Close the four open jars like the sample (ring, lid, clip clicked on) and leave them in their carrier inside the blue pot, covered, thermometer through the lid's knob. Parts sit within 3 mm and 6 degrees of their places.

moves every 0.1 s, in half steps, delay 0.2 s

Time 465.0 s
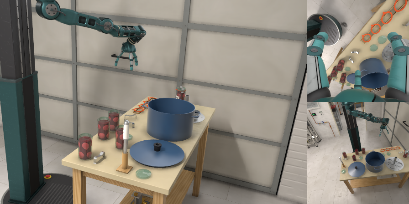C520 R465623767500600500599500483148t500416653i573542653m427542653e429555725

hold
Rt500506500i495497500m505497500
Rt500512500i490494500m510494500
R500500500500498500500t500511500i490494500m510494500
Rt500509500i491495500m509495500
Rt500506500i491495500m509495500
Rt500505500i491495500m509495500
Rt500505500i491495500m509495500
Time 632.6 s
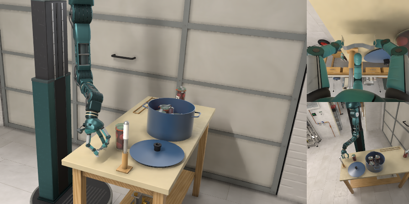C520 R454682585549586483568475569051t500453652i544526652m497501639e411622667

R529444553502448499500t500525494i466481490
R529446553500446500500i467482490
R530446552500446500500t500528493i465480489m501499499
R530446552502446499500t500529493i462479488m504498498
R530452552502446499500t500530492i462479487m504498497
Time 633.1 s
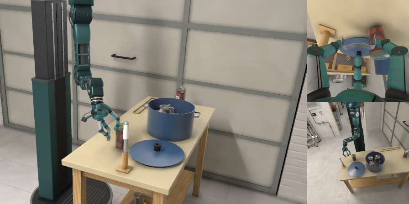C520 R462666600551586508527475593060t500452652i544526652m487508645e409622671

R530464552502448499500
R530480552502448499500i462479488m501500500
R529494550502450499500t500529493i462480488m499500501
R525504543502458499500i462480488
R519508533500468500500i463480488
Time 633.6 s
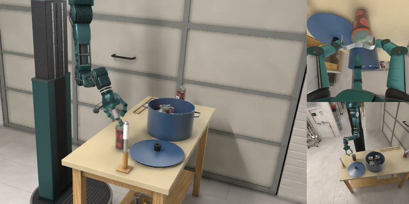C520 R470655616540586532479475594057t500452652i544526652m490506643e412622668

R509506518500482500500t500528493i463480488
Ri463481488
Ri464481489m499501501
Ri464481489
R502504499i464481488
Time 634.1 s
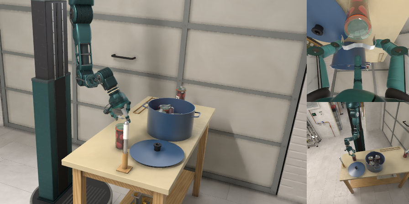C520 R474657623531586541456475586057t500452652i544526652m490506644e413622667

R502524499i464481489
R502542499501502502500i464481489
R502542499i464481489
R500532500i464481489
R500524500i464481489
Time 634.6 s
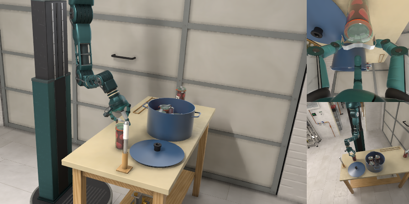C520 R474660623531586541456474586058t500452652i544526652m489506644e413622668

R500522500i464481489
R499522503i464482489
R499528503500500500500t500527494i464482489
hold
hold
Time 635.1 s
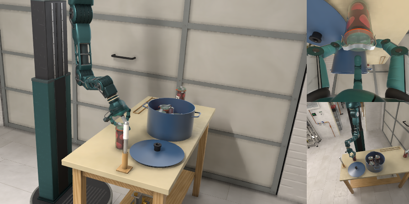C520 R474667623531586541457474586058t500453652i545526652m489506644e412622668

R500512500t500526494i466481491m498501501
R500496500
R504474502
R510450505t500527494i465480490m500500499
R531428511501502497500t500528493i463479489m502499499
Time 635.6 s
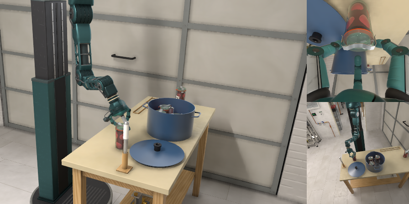C520 R474667623530586541457474587059t500452652i545526652m488507645e412622669

R549420521499506498500
R564420523500506500500
R574428527500506500500
R578434529500508500500
R575436533500508500500
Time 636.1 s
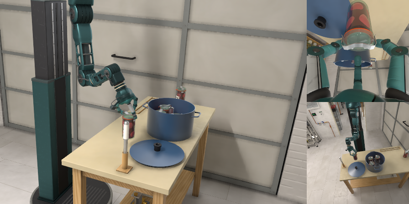C520 R484650627532586540460474588058t500453652i545526652m489506644e418621665

R572434535500508500500
R570434536500508500500t500527493i464480489m499501500
R570434539500508500500
R571436541500506500500
R570440543500506500500
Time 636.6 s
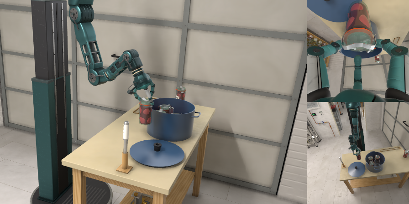C520 R503634635535586538466474590058t500453652i545526652m489506644e434616660

R570446550500508500500t500528493i463479488m501499500
R571464559500510500500
R574482564499510498500
R573494570499510498500
R569500572500510500500
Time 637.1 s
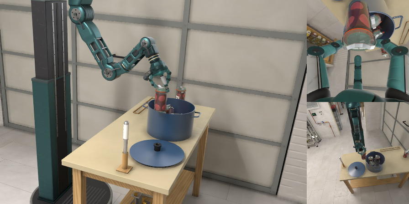C520 R523619648538586535473474593058t500453652i545526652m489507644e452608662

R564504575500510500500t500527493i464480488m499500500
R561504577500508500500
R557506580500508500500i465480489m498501500
R556510578499510498500
R547528570498508501500i464480488m500500501
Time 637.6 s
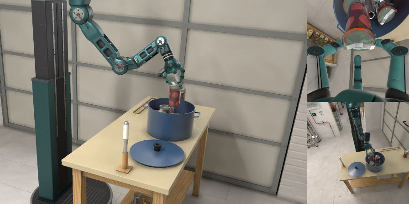C520 R545620670541586532482473595058t500453652i545526652m489506644e463602673

R536548557498506501500t500528493i463479488m501499500
R526572541500506500500
R516586525
R507594515500502500500
R503592508
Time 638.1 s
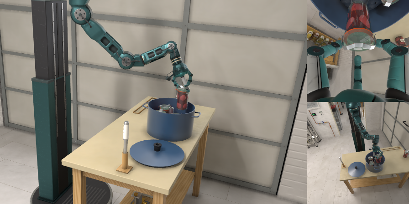C520 R557630687543586528489474596059t500453652i545526652m488507645e468597683

R499578503
R497558499t500527493i464480488
R496530498
hold
hold
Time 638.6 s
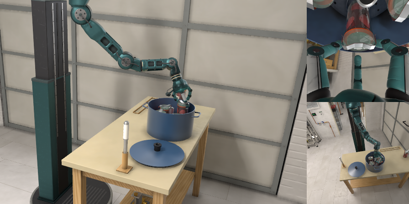C520 R560655691543586528490474596058t500453652i545526652m489506644e467597684

Ri464480489m499500501
hold
hold
hold
R497494499t500526494i465481489m500500499
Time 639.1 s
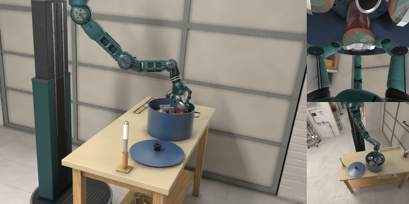C520 R559657691544586528490474596059t500453652i545526652m488507645e467597684

hold
hold
R499494498t500527494i464481489
Rt500528493i463480488m501500500
R499502498t500526494i466482490m498501501
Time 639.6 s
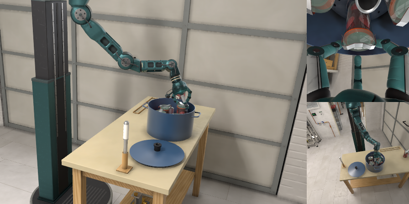C520 R559657691543586528490474596059t500453652i545526652m488507644e467598684

R496516498t500523495i468483491m496502502
R495522496t500522495i470484492m495503502
R496520498t500521496i471485493m495503503
R497518499t500520496i472485493m496502502
R498518501i473486493m497502501
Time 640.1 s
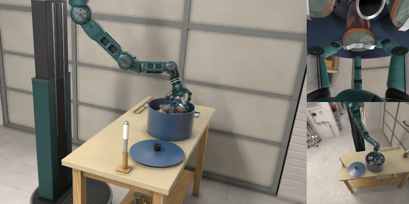C520 R559660690544586528490474596061t500452652i545526652m485508646e467597684

R497512499t500520496i473486494
R497502499t500519496i473486494
Ri474486494m499501500
Ri474487494
Ri474487494
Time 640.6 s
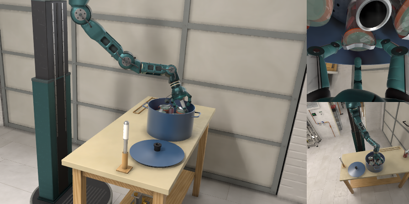C520 R559664690544586528490474596064t500452652i545526652m481511647e468597684

Rt500486500i508505500
Ri509505500
Rt500486500
R500504500t500493499i506504499
Rt500501500i499500500
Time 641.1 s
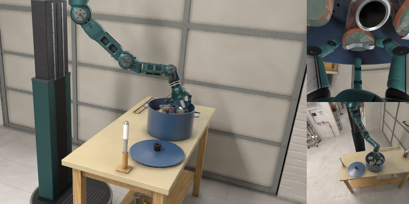C520 R559664690543586528490474596077t500441653i551529653m480511648e468597684

Rt500504500i497498500
hold
Rt500503500
hold
hold
hold
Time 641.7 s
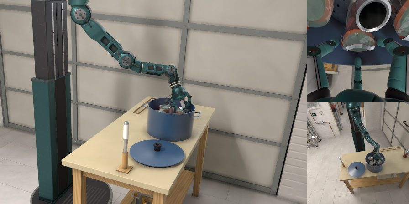C520 R559665690543586528490474596077t500441652i551529652m480511648e468596684

hold
hold
R502500499
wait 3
R500476500
R500450500
R498438501
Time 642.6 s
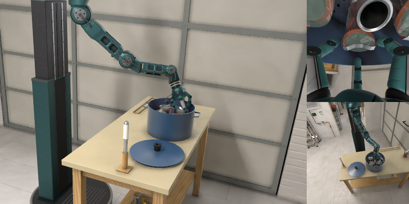C520 R559665690543586528490474596076t500442652i551529652m480511648e468596684

R498440501
R500462500500500500500
hold
R500500500
hold
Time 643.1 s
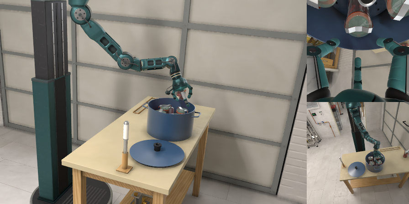C520 R559651690544586527490474596076t500442652i550529652m480511648e466598684

R497500495t500504500i497499500m489506505
R487498473498494504500t500509500i493496500
R474496443494484509500t500513500i489494500
R461494416491476513500t500512500i490494500
R451494396488472515500t500512500i490494500
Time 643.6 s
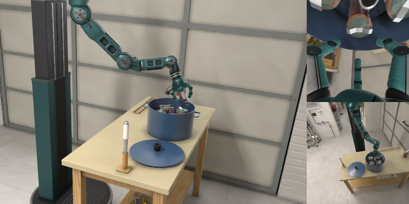C520 R558651688542586528489475596077t500446652i548528652m473516651e466598683

R448494388486470516500t500507500i490494500
R447498389484470515500t500505500i496498500
R447500389482470513500t500504500i496497500
R446504392482468513500t500503499i497498499m503499499
R449514393484470512500t500507498i490494497m509495497
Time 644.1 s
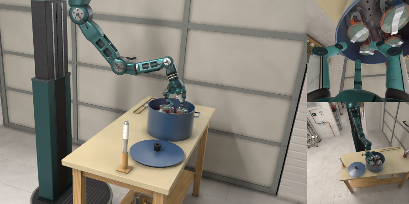C520 R544650660523594525467483593058t500462653i534519653m470517652e461603670

R450530395483472511500t500501500i499499500m501500500
R450550399482472509500t500499501i500500501m497502501
R453562407482474509500
R455568410483474506500
R455568415484476505500
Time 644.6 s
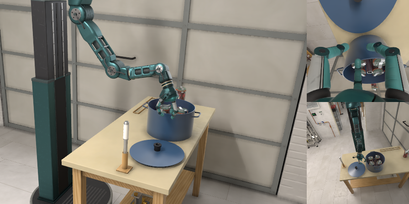C520 R531655633508598516445491583048t500467652i528516651m474515651e454606660

R461558428486480504500
R472542444487484501500
R485524469
R496508490497498499500
hold
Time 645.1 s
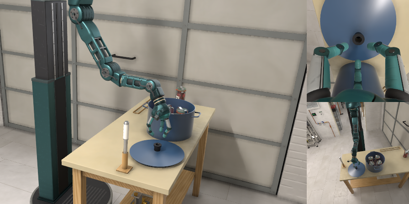C520 R519673609500600501427499569053t500465653i530517652m470517652e449607653

R501498502
hold
R500510500e500510500
R500524500e500524500
R500530500e500532500
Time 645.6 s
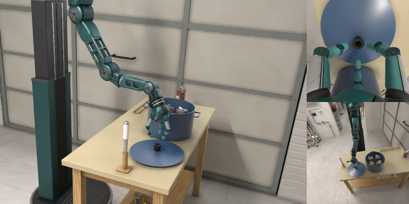C520 R518674607500600500427500568053t500465653i530517652m470517652e449607653

R501524502e500528500
R501512502
hold
hold
R497526499
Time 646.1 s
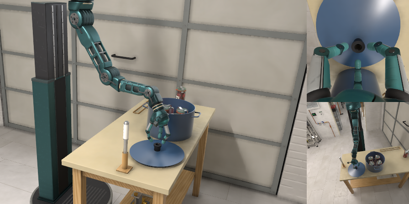C520 R518680608500600500427500568053t500465653i530517652m470517652e449613653

R497552499
R500556500
R500544500
R498524501500498500500
hold
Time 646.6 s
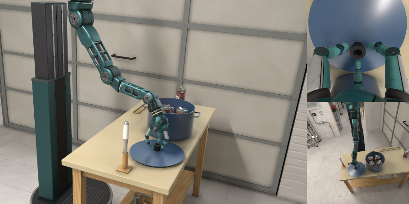C520 R518688608500600500427500568053t500465653i530517652m470517652e451611651

R500500500
hold
hold
Rt500503500i498499500m502499500
R500502500t500509500i493496500m507496500
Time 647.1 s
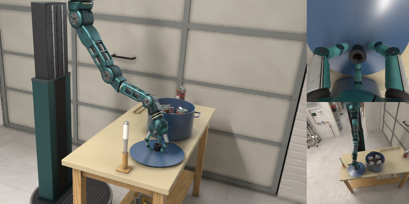C520 R518691608500600500426500568053t500465653i530517652m470517652e452610651

Rt500512500i490494500m510494500
Rt500512500i490494500m510494500
Rt500501500i498499500m502499500
Rt500508496i490494495m510494495
R500500500t500520489i476486485m524486485
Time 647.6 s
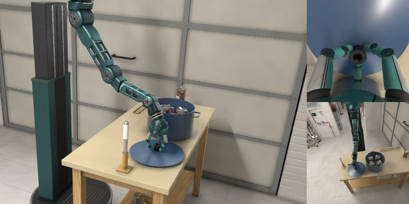C520 R518692608500600500426500568033t500476653i522512653m478513653e452610651

R500496500t500530483i465480474m535480474
R500474500t500525487i471483480m529483480
R502446499i472484481m528484481
R502416499t500526486i469482478m532482478
R500392500t500529483i466480474m535480474
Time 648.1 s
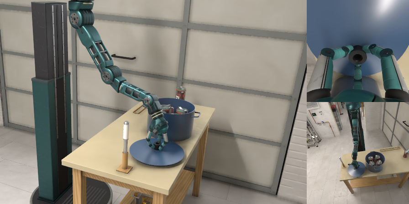C520 R518689608500600500426500568027t500478651i518511651m481511651e451611651

R500384500
R500386500
R502388503m534480474
R504392510
R510412531
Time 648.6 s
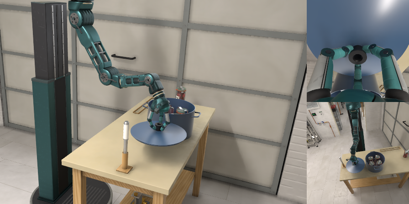C520 R518660608500600500426500568026t500479651i518510651m481511651e448613653

R515434557
R522460583
R527480599
R528492608
R528496608
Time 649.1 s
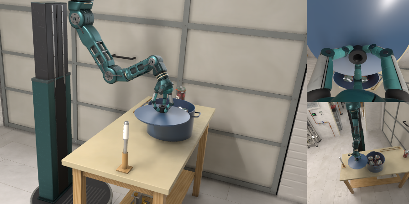C520 R522643622500600500426500568026t500479651i518510651m481511651e453612656

R529496605
R529496605
R527496606
R527498606
R528498603
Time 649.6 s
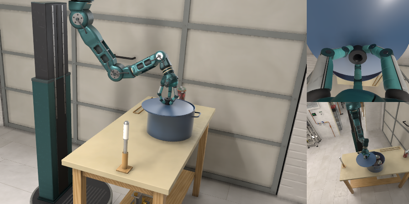C520 R529643649500600500426500568026t500479651i518510651m481511651e457612670

R526498602
R520508584
R515514561
R508510531
hold
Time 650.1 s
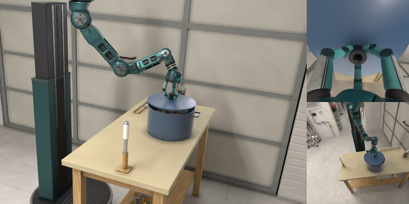C520 R537645678500600500426500568026t500479651i518510651m481511651e461608683

R499496498
hold
hold
hold
hold
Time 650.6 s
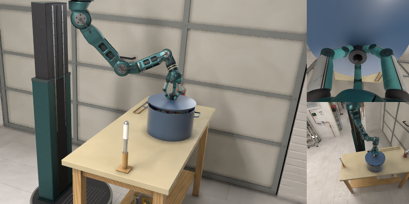C520 R538646680500600500426500568026t500479651i518510651m481511651e462608685

R497494499
hold
hold
hold
R498512501
R500528500
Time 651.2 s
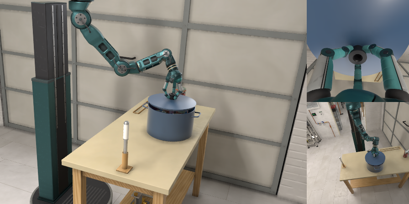C520 R537645680500600500426500568026t500479651i518510651m481511651e462608685

R499530498499502498500
R499522498
R498510501500500500500
hold
hold
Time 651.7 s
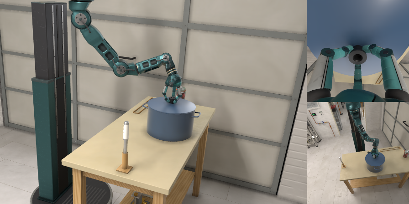C520 R537652680500600500427500568026t500479651i518510651m481511651e460609684

R500500500t500523488i473485482m527484482
R500500500500498500500t500508497i490494496m510494496
Rt500499500i500500501m500500501
Rt500499500i501500500m499500500
Rt500499499i501501499m499501499
Rt500498499i501501499m499501499
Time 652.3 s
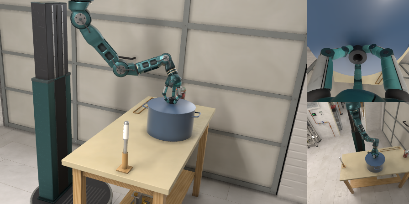C520 R537652680500600500426500567028t500478651i519511651m481511651e460609684

Rt500494500i505503500m495503500
R499494498t500490501i509505501m491505501
R499468498t500492501m493504501
R498442497
R497434483500502500500
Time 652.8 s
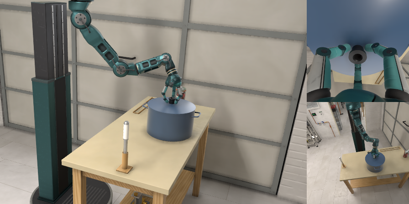C520 R537651680500600500426500567045t500469652i526515652m473515652e460609684

R492438465500506500500
R486454433500510500500
R480472404501514502500
R474482388501516502500
R473484382498516501500
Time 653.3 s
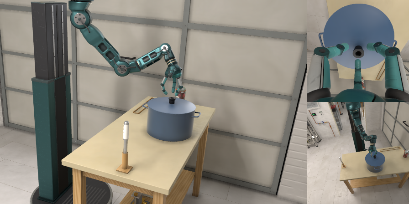C520 R535636669501600500430501572051t500466652i529517652m471517652e463607681

R467486381498516501500
R465486385500516500500
R461486385500518500500
R457486387498518501500
R453486388498518501500
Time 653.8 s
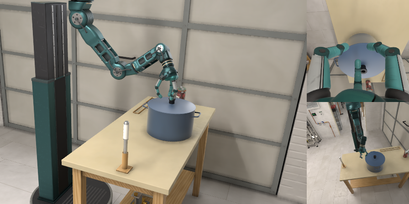C520 R527632640500600500441500581051t500466652i529517652m471517652e461608666

R448486391500518500500
R443486394500516500500
R436486396498516501500
R431486399498518501500
R429486403498518501500
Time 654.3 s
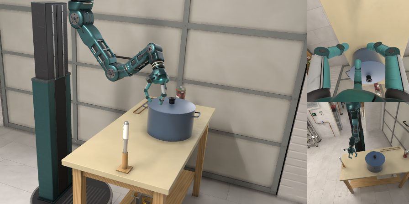C520 R512628606500600500457500590051t500466652i529517652m471517652e457607651

R427486404500516500500
R426486405500516500500
R423488409498518501500
R426492417498516501500
R440508436498512501500
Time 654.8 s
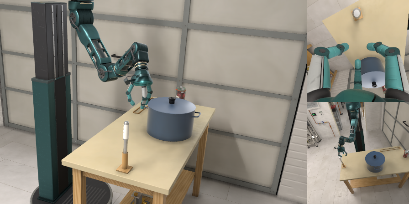C520 R492624579500600501472500596051t500466652i529517652m471517652e449604636

R461528456500508500500
R479548478500504500500
R492556491
R499538498
hold
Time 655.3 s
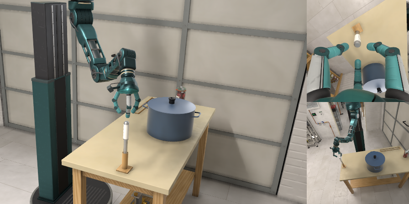C520 R480631566500600501480499598051t500466652i529517652m471517652e442604629

hold
hold
R501524502
R503550501
R502566499
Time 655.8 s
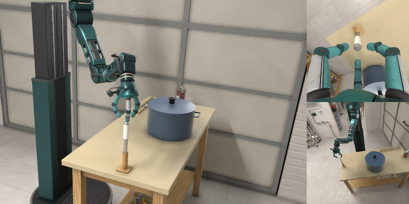C520 R480634566500600500480500598051t500466652i529517652m471517652e441605631

R500572500
R498562501
R498546501
R500536500
R500530500
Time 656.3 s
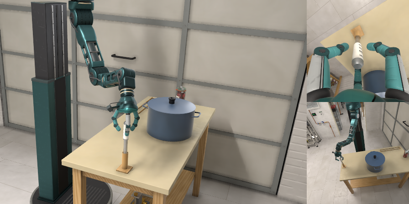C520 R480652566500600501480499598051t500466652i529517652m471517652e438609634

R501518502
hold
hold
hold
Rt500505500i496498500m504498500
R499500498t500510500i491495500m509495500
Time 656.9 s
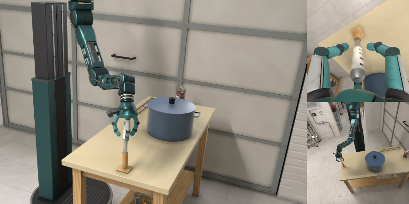C520 R480657566500600500480500598051t500466652i529517652m471517652e438610635

Rt500511500i490494500m510494500
R500500500t500511500i490494500m510494500
Rt500511500i490494500m510494500
Rt500502500i497498499m503498499
Rt500506497i491495495m510494495
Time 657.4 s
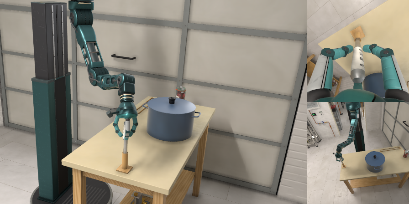C520 R480657566500600500480500598026t500479652i519511652m482511652e438610635

R500496500t500512493i484491490m517490489
R500468500t500515492i482489489m519489488
R500434500t500514493m518489489
R500404500
R501390502t500513494
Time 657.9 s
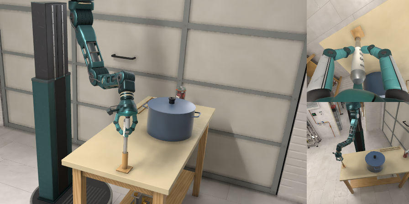C520 R480652566500600500480500598018t500483651i515509651m485509651e438610635

R505404508500498500500
R511430517500494500500
R520452539500490500500
R531464563500486500500
R543472586501480502500
